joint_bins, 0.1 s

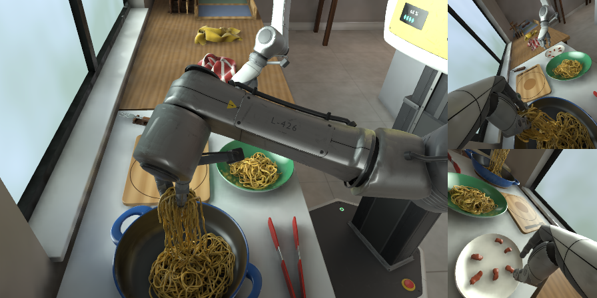R joints 0 84 -67 120 -26 -30 99, 357 -394 68, 0 0 -100, 98 20 0, 14, tips 15 29 134, 16 72 135, 7 47 81, -11 43 72. L joints 62 26 -43 67 89 -79 -55, 721 55 239, 0 0 -100, 9 100 0, 6, tips 15 -30 135, 25 -52 135, 2 -53 137, -11 -50 130. Torso joints 815. Base. Camera 816 466 705, -31 -69 -65, -92 40 2

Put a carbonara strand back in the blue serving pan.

128 128 128 128 128 128 128 36 128 128 128 128 128 128 128 128 128 128 128 128 125 125 127 121 126 131 122 0 128 128 128 128 128 128 128 128 128 128 128 128 128 128 128 128
